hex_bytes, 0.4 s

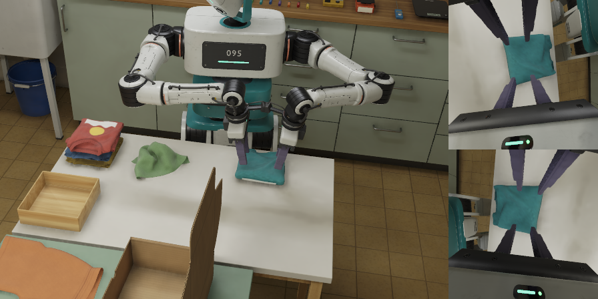R 101 1102 1476, 17 97 17, -14 19 -97, 40. L 211 1102 1458, -11 97 22, 17 -19 97, 40. Base. Camera 1184, 2 59 81, 100 -3 0

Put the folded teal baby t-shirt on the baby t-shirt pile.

7DC9148F28147FE800B0A7DE6EF8E97F87EC807AF3800800800
